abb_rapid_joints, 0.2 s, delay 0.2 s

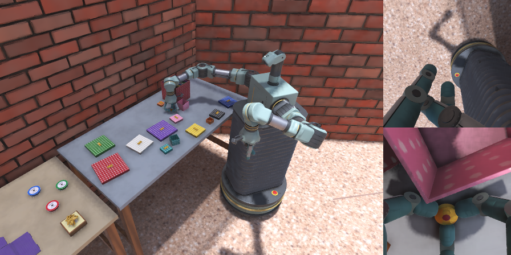R joints 90 44 -95 65 -120 102 101, 597 -374 818, 0 0 -100, 36 93 0, 21, tips 0 -20 131, 16 9 131, -16 9 131. L joints 143 64 -117 97 -119 139 -68, 402 422 1085, 0 0 -100, 69 -72 0, 32, tips 0 -34 130, 16 -14 157, -15 -7 155. Torso joints 258. Base. Camera 887 1141 1936, -22 -73 -64, -96 29 -1
T_ROB_R: MoveAbsJ [89.8,43.7,-95.3,65.2,-119.8,102.4,100.7], vmax, fine, tool0;
T_ROB_R: g_MoveTo 21.1;
T_ROB_R: Set_thumb [0.0,-19.6,131.5];
T_ROB_R: Set_index [15.7,9.0,131.3];
T_ROB_R: Set_middle [-15.6,9.0,131.4];
T_ROB_L: MoveAbsJ [143.0,63.9,-117.2,96.7,-119.2,139.3,-68.1], vmax, fine, tool0;
T_ROB_L: g_MoveTo 31.9;
T_ROB_L: Set_thumb [0.0,-33.6,130.0];
T_ROB_L: Set_index [16.4,-14.4,156.6];
T_ROB_L: Set_middle [-14.7,-7.4,155.4];
Set_torso [258.4];
Set_base [0.0,0.0,0.0];

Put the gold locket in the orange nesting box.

T_ROB_R: MoveAbsJ [91.7,44.0,-95.8,65.7,-119.8,104.2,100.0], vmax, fine, tool0;
T_ROB_R: g_MoveTo 6.1;
T_ROB_R: Set_thumb [0.0,-17.0,130.5];
T_ROB_R: Set_index [11.7,7.0,129.4];
T_ROB_R: Set_middle [-11.4,6.6,129.6];
T_ROB_L: MoveAbsJ [143.1,64.0,-117.2,96.8,-119.2,139.4,-68.1], vmax, fine, tool0;
T_ROB_L: g_MoveTo 32.4;
T_ROB_L: Set_thumb [0.0,-33.3,130.1];
T_ROB_L: Set_index [16.5,-14.4,156.8];
T_ROB_L: Set_middle [-15.0,-7.8,155.3];
Set_base [0.1,0.0,0.0];
